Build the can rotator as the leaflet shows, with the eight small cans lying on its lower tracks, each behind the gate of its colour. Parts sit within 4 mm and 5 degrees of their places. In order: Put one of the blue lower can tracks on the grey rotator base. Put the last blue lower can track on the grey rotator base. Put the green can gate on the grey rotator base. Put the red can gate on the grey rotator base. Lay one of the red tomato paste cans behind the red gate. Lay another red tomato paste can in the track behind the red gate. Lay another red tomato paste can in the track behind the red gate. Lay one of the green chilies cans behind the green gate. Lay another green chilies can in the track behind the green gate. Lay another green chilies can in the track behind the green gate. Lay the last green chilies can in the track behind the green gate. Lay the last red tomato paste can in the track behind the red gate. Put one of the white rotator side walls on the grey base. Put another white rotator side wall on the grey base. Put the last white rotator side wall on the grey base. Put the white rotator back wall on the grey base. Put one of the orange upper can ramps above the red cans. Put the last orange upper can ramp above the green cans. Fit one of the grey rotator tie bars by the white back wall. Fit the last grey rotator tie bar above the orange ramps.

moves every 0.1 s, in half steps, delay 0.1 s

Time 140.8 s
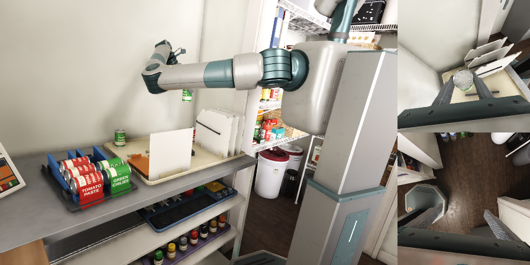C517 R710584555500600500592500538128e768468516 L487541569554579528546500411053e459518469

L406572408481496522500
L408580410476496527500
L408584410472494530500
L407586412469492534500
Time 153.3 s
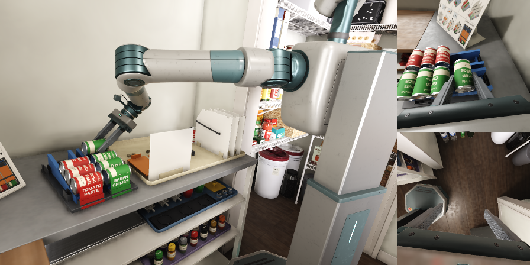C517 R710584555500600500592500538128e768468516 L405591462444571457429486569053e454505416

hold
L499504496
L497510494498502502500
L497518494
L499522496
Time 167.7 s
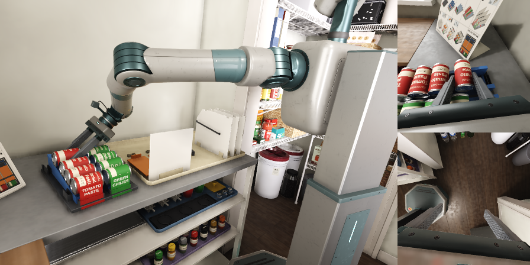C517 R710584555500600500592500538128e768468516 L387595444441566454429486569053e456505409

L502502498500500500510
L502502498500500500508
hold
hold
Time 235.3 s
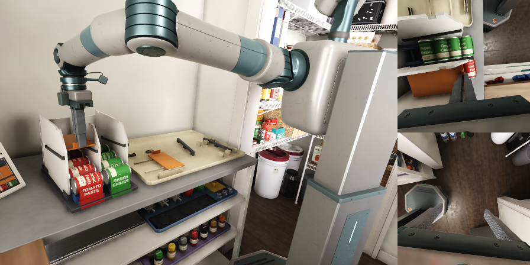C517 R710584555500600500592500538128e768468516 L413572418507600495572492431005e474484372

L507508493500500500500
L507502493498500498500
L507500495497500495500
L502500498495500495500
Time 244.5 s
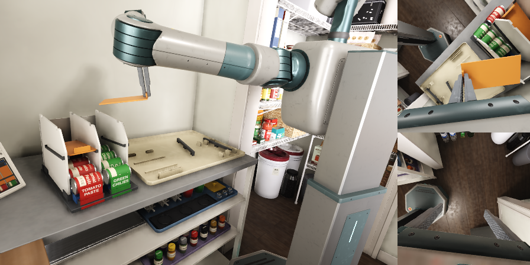C517 R710584555500600500592500538128e768468516 L451535471518598506402519493005e462491391

L437510384518586501500
L435518384518582501500
L435526386518576501500
L436532392516568500500
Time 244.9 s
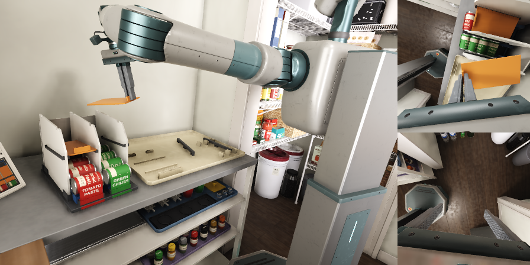C517 R710584555500600500592500538128e768468516 L440537452523597507411518542005e469488379

L444534407514554502500e520502471
L456532425510540503500
L472528452506524503500
L486524472502514502500
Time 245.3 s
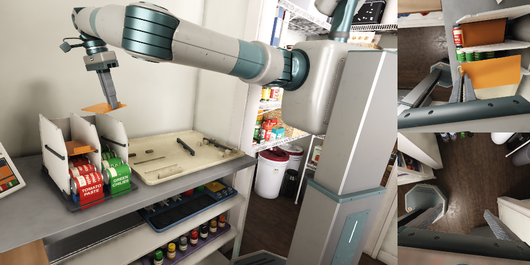C517 R709584555500600500592500538128e768468517 L430544436525597507429513569005e474488372

L496514487
hold
hold
hold
hold
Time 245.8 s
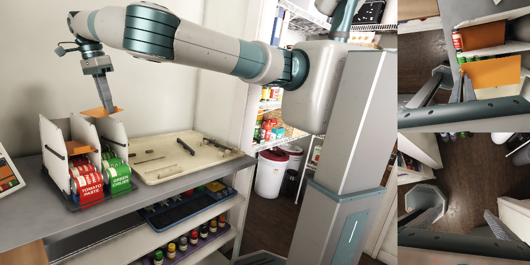C517 R710584555500600500592500538128e768468517 L430546435524597506431513571005e474488372

hold
L502498498502500500500
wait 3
L500496498
L499498496
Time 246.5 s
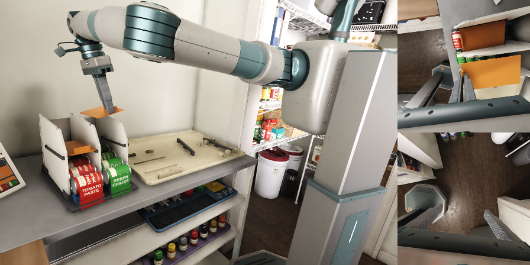C517 R710584555500600500592500538128e768468517 L430546435525597507431512571005e474488372

L497502495500498502500
L499510496
L500520498
L502532498502500502500
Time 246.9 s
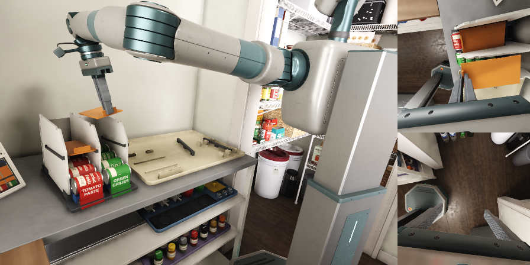C517 R710584555500600500592500538128e768468517 L429547434524597507430512571005e474488372

L502542500504500503500
L500552500503500505500
L502558500499500506500
L502564498494500511500
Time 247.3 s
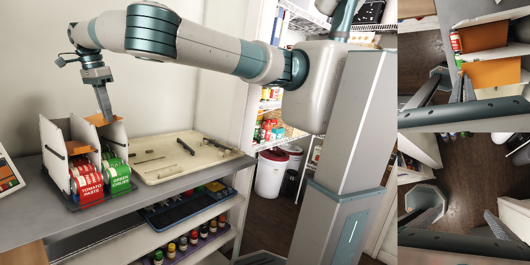C517 R710584555500600500592500538128e768468517 L429555435523597508430511571005e475488371

L504566501487500518500e503504496
L504566503483500524500
L504562503483500524500
L504556503483500520500
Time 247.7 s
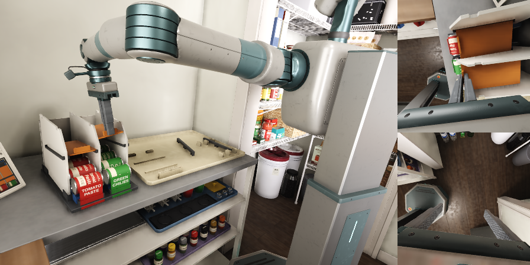C517 R710584555500600500592500538128e768469516 L429566435513599500429509570005e475488371

L502546500490500513500
L502534498495500507500
L505520495
L507508493
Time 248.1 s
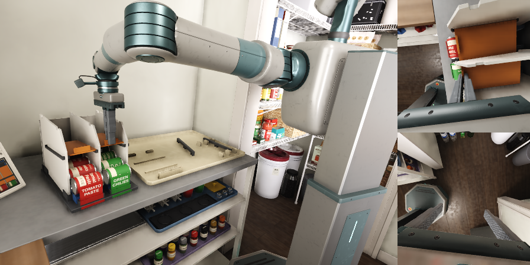C517 R710584555500600500592500538128e768469516 L430574435506600494429508570005e474488372

L507502493498500498500
L506500497497500495500
L502500498
L500502500497500495500
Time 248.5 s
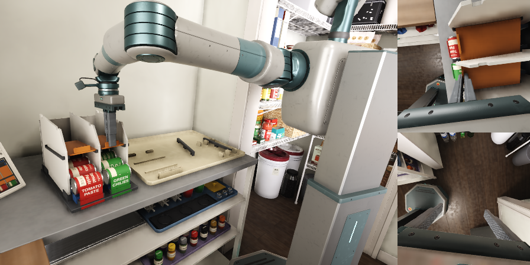C517 R710584555500600500592500538128e768469516 L431575435507599493429510569005e474487372

hold
hold
hold
L502500498498500500511
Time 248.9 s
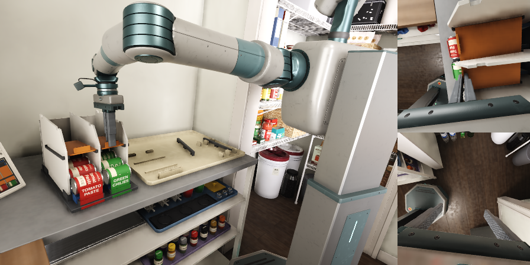C517 R710584555500600500592500538128e768469516 L430575435509599492429512569005e473488374

hold
hold
hold
L502496498
L502484498
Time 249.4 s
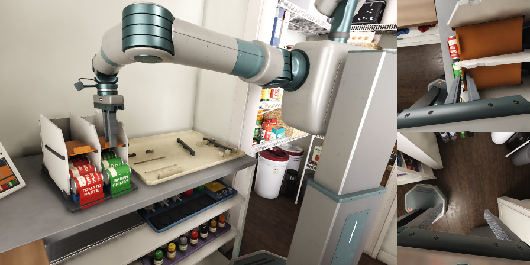C517 R710584555500600500592500538128e768469516 L430576435509599491429513569016e473488374

L502468498
L500450498
L500434498e507496491
L502416498e507496491
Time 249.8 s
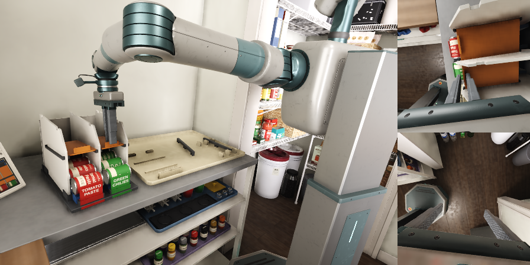C517 R710584555500600500592500538128e768469516 L430570435509599491429513569016e473487373

L502404498e507496491
L506410503500498500500e505500493
L511426510500496502500
L526448532500492502500
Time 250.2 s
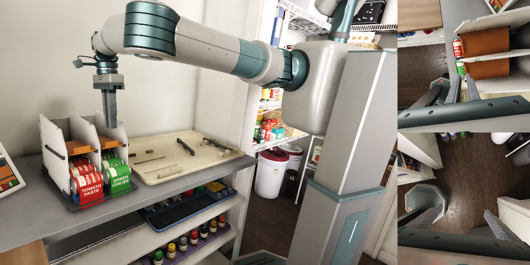C517 R710584555500600500592500538128e768469516 L430557435508599491429512569016e474487372

L543462556500490502500
L561478581500484502500
L575490599500478502516
L583502611500474502500
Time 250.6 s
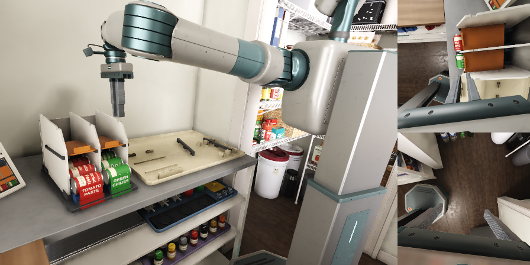C517 R710584555500600500592500538128e768468517 L438550445507599491424511564017e471487376

L587510615500472502500
L587518615500468502500
L587524613501466504500
L585528611501464504500
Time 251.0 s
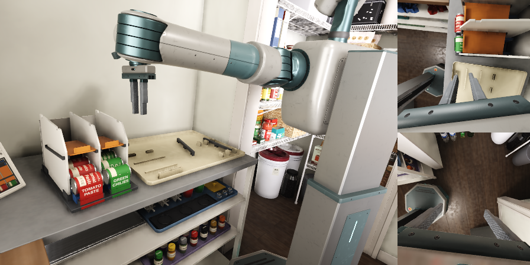C517 R710584555500600500592500538128e768468517 L450551462507599492415510552032e465490385

L585532611501464504500
L585536611501462504500
L585542611501460504500
L584548609501458504500
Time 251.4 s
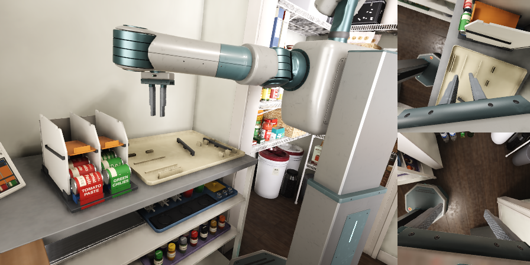C517 R710584555500600500592500538128e768468516 L464557481505600493406508533032e458496401

L582552604501458504500e473542617
L581558602501458504500
L581560602501458504500
L581562602503458505500
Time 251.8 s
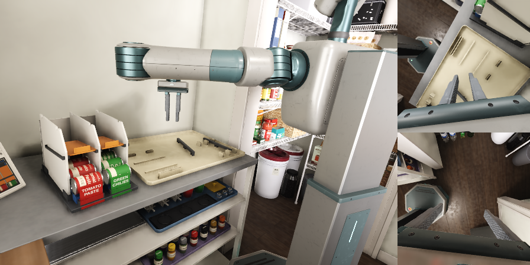C517 R710584555500600500592500538128e768468516 L478565499504600494401505509032e453503421

L581564600503458505500
L581564600504458503500
L581562600504458503500
L581558602504458503500
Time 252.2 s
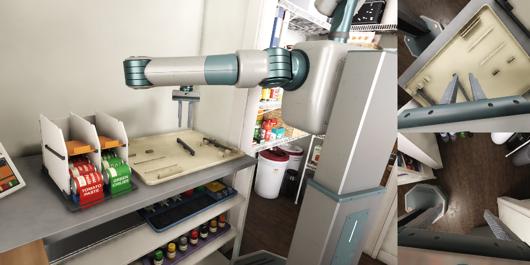C517 R710584555500600500592500538128e768468516 L492576517503600496401502485032e453512443

L583556602503460505500e534550630
L582554604503462505500
L582552604504464503500
L582550604502466502500
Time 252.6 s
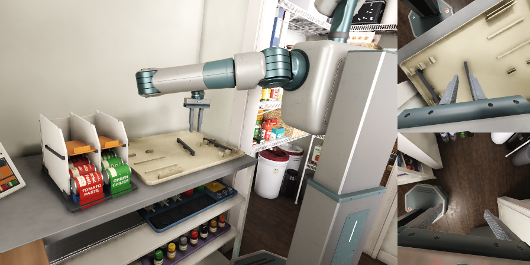C517 R710584555500600500592500538128e768468516 L506587534502600497407500462032e459521465

L582550604502468502500
L582550604504470503500
L582550604504472503500
L577546598504476501500
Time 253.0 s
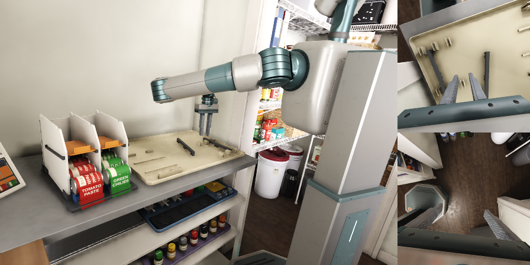C517 R710584555500600500592500538128e768468516 L521596555501600498418499443032e472532489

L570542589504480501500
L551534568
L536526545502492500500
L517516523
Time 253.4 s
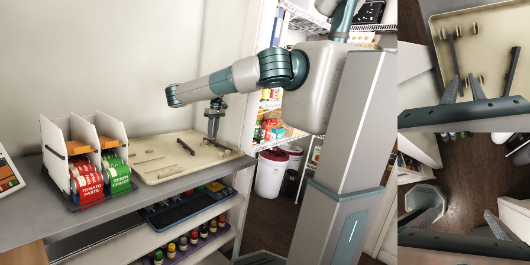C517 R710584555500600500592500538128e768468516 L532603568500600499424499435032e482536500

L507506509502498500500
hold
hold
hold
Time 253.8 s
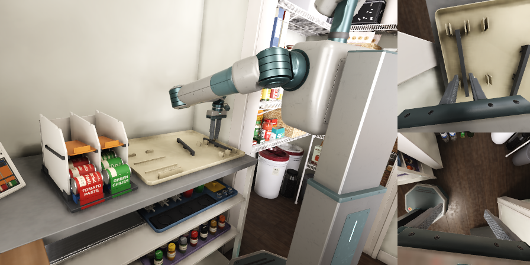C517 R710584555500600500592500538128e768468516 L534605571500600499425500434032e484537503

hold
hold
L497500495
L495500495
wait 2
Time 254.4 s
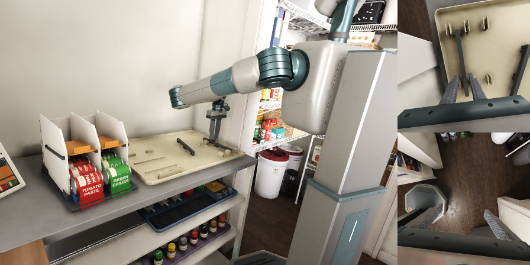C517 R710584555500600500592500538128e768468516 L534605571500600500425500434032e484537502

hold
L503508496
L505520495
L505534495
L501540496
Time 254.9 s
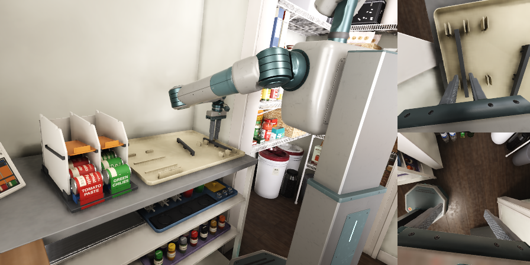C517 R710584555500600500592500538128e768468516 L534607571500600499425500434032e485539502

L500538498
L500530498
L500518498
hold
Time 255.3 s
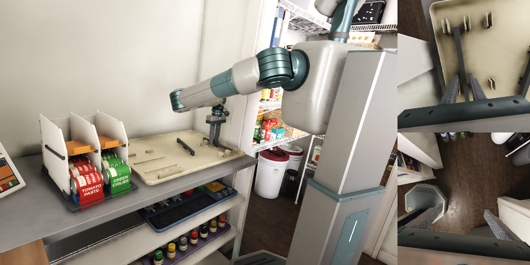C517 R710584555500600500592500538128e768468516 L535613571500600499425500434032e486541501

L498500498
L498498498502500500468
hold
hold
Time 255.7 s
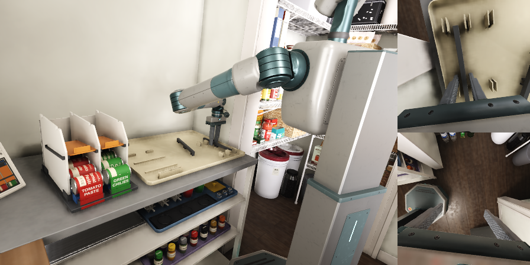C517 R710584555500600500592500538128e768468516 L535614571500600500425500434024e486541501

hold
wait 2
L498484498
L498470498
L498448498
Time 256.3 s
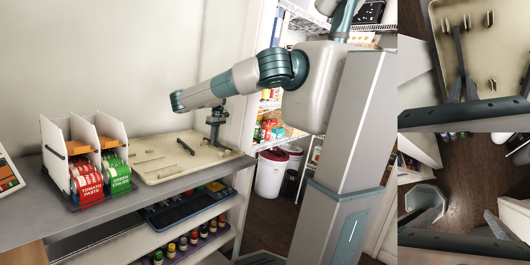C517 R710584555500600500592500538128e768468516 L534613571500600500425500434013e486541501

L495434493500502500500
L482414483498508500500
L463400473498514500500
L439398457498518500500
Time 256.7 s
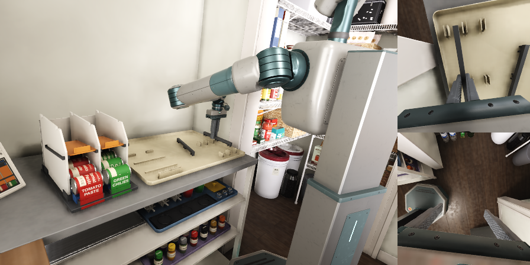C517 R710584555500600500592500538128e768468516 L533602570500600500424500436013e483537501

L419408444500522500500
L404426432500524500500
L397440427498526500500e431452414
L393452424498528500500e434454406
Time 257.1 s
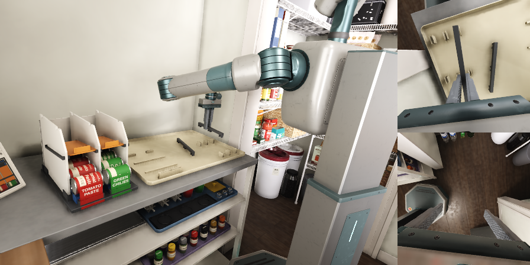C517 R710584555500600500592500538128e768468516 L519587561500600501416500446013e473527492

L391458424498530500500e441456403
L390462422500532500500e447460400
L388462422500532500500
L388460422500534500500
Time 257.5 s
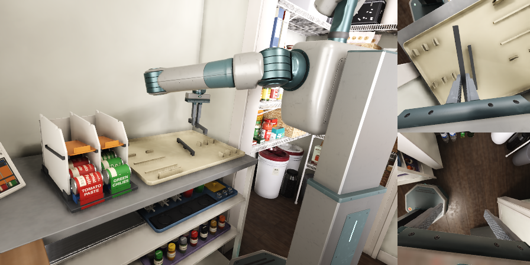C517 R710584555500600500592500538128e768468516 L499580547500600500407500464013e460518471

L390454422498534500500
L391450424498536500500
L395444425498536500500
L397440425500536500500
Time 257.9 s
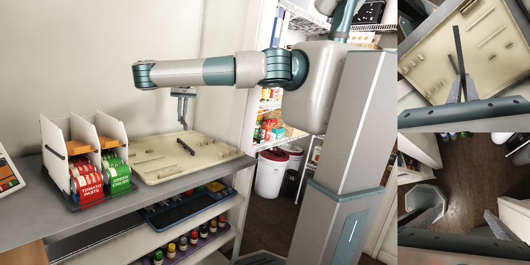C517 R710584555500600500592500538128e768468516 L480572534500600500401500484013e454512453

L399436427500536502500
L399434427500538502500
L399434427500538502500
L399436425500538500500
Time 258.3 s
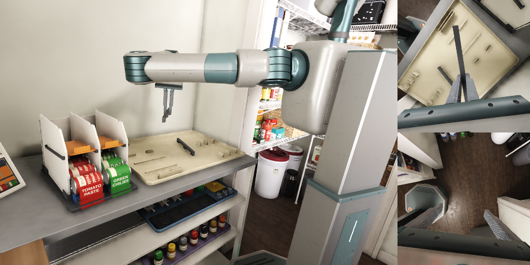C517 R710584555500600500592500538128e768468516 L463561522500600500400500506013e452506439

L397438425500538500500
L396442423500536500500
L396450423500536500500
L394458421500536502500
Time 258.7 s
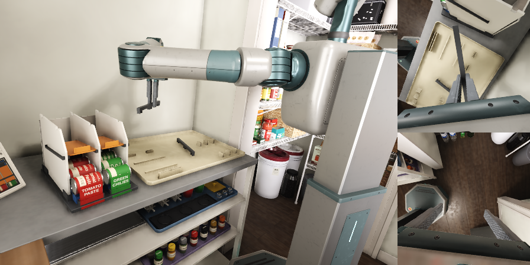C517 R710584555500600500592500538128e768468516 L446551510501600501404500527013e453501426

L392464420500536502500
L390474418498534502500
L389480416498532502500
L389488416500532502500
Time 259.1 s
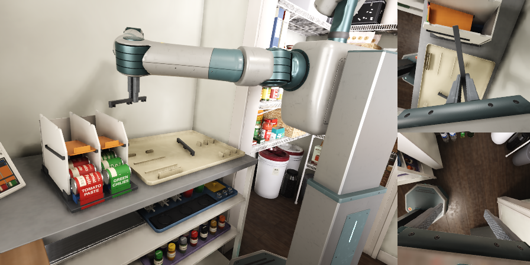C517 R710584555500600500592500538128e768468516 L429547498501600500410500544013e453499420

L389494416500530502500
L389498416500528502500
L390504418500526502500
L392510418500524502500
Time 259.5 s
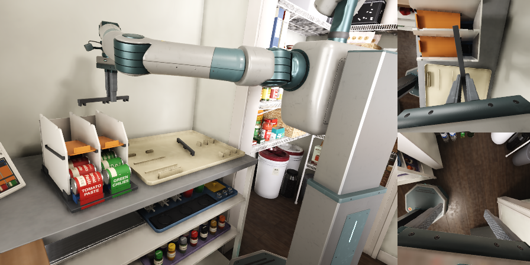C517 R710584555500600500592500538128e768468516 L410546484501600500419500558013e454498415

L396514421500522502500
L409518431500518502500
Re500500502 L425522445499514504500e498498516
L453524463e498500512
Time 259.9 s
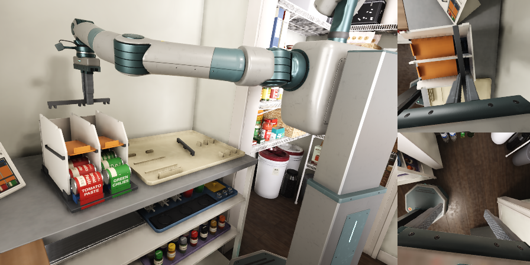C517 R709584555500600500592500538128e768468516 L393549472501600501427500568013e454498415

L474522480e497500506
L491514491e497502504
L499506496e497502504
L500500498500500500500e497500504
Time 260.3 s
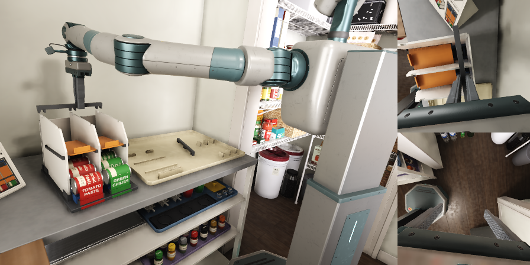C517 R709584555500600500592500538128e768468516 L388553468500600500428500570013e454498416

hold
hold
hold
hold
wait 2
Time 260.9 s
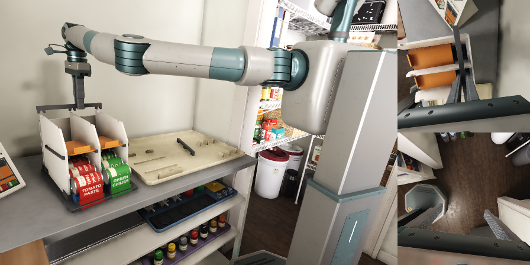C517 R709584555500600500592500538128e768468517 L388553468500600500428500570013e454498416

L506496501
hold
L506496501
hold
hold
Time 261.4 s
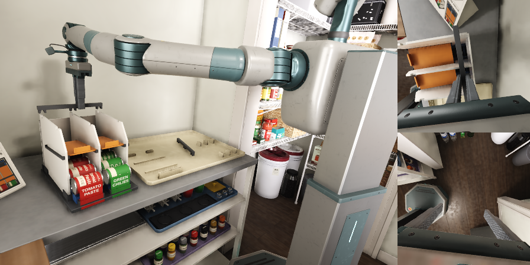C517 R710584555500600500592500538128e768468516 L388553468500600500428500570013e454498416

hold
L502500498
L500504498
L500510498
L500516498
L502518498
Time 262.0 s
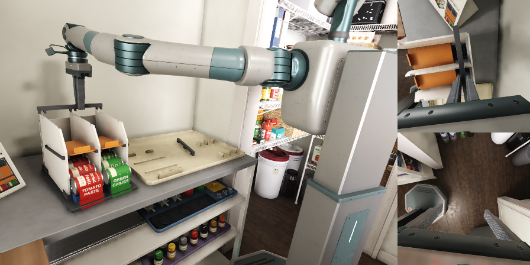C517 R710584555500600500592500538128e768468516 L388554468500600500428500570013e454498416

L503518496
L502516498
L502514498
L502514498
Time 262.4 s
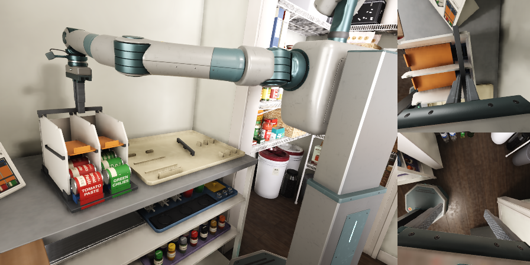C517 R709584555500600500592500538128e768468516 L388557468500600500428500570013e454499415

L502514498
hold
hold
hold
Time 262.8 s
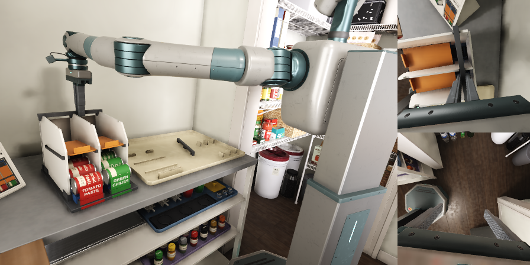C517 R710584555500600500592500538128e768468517 L388560468500600500428500569013e454499415

hold
L502498498500502500515
hold
hold
hold
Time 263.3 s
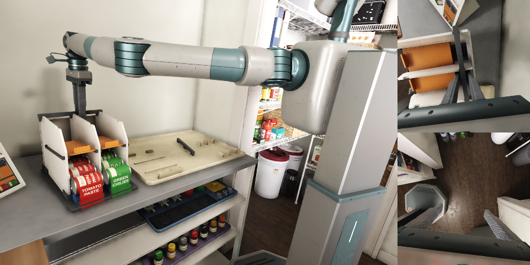C517 R710584555500600500592500538128e768468517 L388560468500600500428500570028e454499415

L502490498
L502476498
L502462500
L502456500
L509460507500498500500
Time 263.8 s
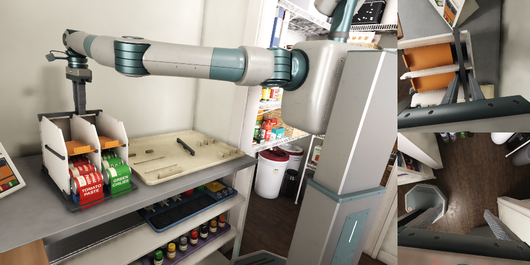C517 R709584555500600500592500538128e768468516 L388556468500600500429500570028e454499416

L522468519500496500500
L543474540500492500500
L564478561500488500500
L584480580500482500504
